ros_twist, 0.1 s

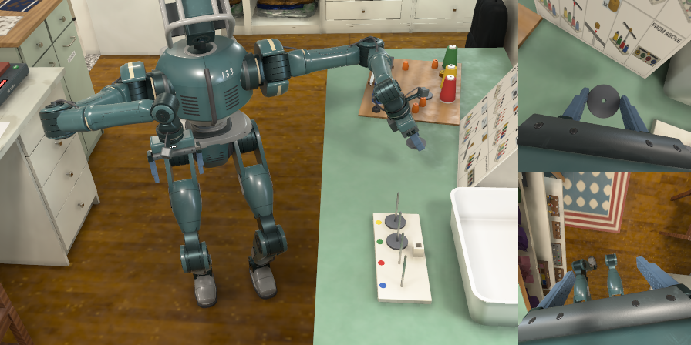R 392 -140 209, 0 0 -100, 0 -100 0, 110. L 374 571 140, 8 49 -87, 98 -19 -2, 55. Base. Camera 1617 -141 1168, -76 14 -63, 23 97 -7

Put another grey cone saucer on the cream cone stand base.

right_twist: {linear: {x: 0.000, y: 0.000, z: 0.000}, angular: {x: 0.00, y: 0.00, z: 0.00}}
right_gripper: {position: 0.110}
left_twist: {linear: {x: 0.201, y: -0.103, z: 0.033}, angular: {x: -0.03, y: 0.02, z: -0.16}}
left_gripper: {position: 0.046}
cmd_vel: {linear: {x: 0.000, y: 0.000}, angular: {z: 0.00}}
